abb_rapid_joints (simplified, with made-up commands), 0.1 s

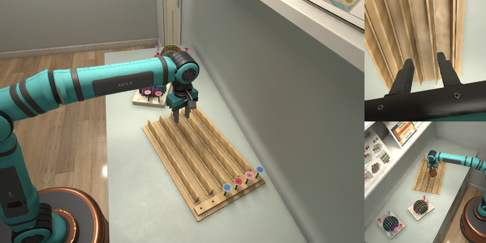R joints -19 7 86 0 86 -101, 698 222 170, 0 1 -100, -87 -50 0, 40. Base. Camera 636 -415 792, 7 70 -71, 100 -8 2
MoveAbsJ [-19.0,7.4,86.0,0.4,86.4,-100.9], v10, fine, tool0;
g_MoveTo 39.7;
Set_base [0.0,0.0,0.0];

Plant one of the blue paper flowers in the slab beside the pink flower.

MoveAbsJ [-12.7,9.0,83.7,0.4,87.3,-118.2], v400, fine, tool0;
